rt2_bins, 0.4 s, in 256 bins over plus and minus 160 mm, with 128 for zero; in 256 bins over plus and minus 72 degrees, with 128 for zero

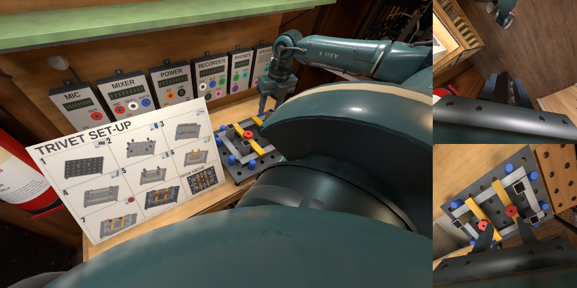R 266 -555 184, 0 0 -100, -60 -80 0, 49. L 271 309 217, 1 -1 -100, -45 89 -1, 36. Base. Head -49 48. Camera 81 -59 551, 44 -50 -74, -75 -66 0

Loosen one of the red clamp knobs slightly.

0 120 117 86 128 128 128 141 128 128 128 128 128 128 172 128 128 128 128 128
